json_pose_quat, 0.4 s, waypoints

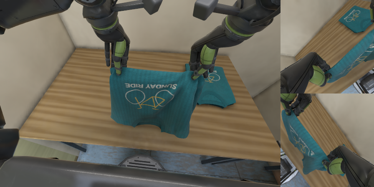R 347 -140 379, -32 -11 -94, 90 29 -34, 0, tips 27 50 120, 18 63 126, 5 50 123, -12 50 122, -27 52 109. L 363 94 372, -34 4 -94, -94 9 34, 2, tips 13 -32 123, 21 -48 125, 3 -49 126, -13 -48 122, -28 -49 110. Base. Head 6 54. Camera 95 7 627, 58 6 -81, 10 -100 0
{"right": {"position": [0.347, -0.140, 0.379], "rotation": [0.098, -0.579, -0.797, 0.139], "gripper": 0.000, "thumb": [0.027, 0.050, 0.120], "index": [0.018, 0.063, 0.126], "middle": [0.005, 0.050, 0.123], "ring": [-0.012, 0.050, 0.122], "little": [-0.027, 0.052, 0.109]}, "left": {"position": [0.363, 0.094, 0.372], "rotation": [0.112, 0.661, -0.731, -0.130], "gripper": 0.002, "thumb": [0.013, -0.032, 0.123], "index": [0.021, -0.048, 0.125], "middle": [0.003, -0.049, 0.126], "ring": [-0.013, -0.048, 0.122], "little": [-0.028, -0.049, 0.110]}, "base": [0.000, 0.000, 0.000], "head": [0.098, 0.950]}

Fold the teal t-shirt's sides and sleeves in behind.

{"right": {"position": [0.407, -0.140, 0.335], "rotation": [0.081, -0.598, -0.790, 0.109], "thumb": [0.021, 0.078, 0.101], "index": [0.020, 0.034, 0.114], "middle": [0.005, 0.043, 0.119]}, "left": {"position": [0.423, 0.097, 0.328], "rotation": [0.087, 0.664, -0.734, -0.107], "gripper": 0.000, "thumb": [0.021, -0.073, 0.102], "index": [0.018, -0.024, 0.112], "middle": [0.005, -0.034, 0.118], "ring": [-0.013, -0.047, 0.121]}}
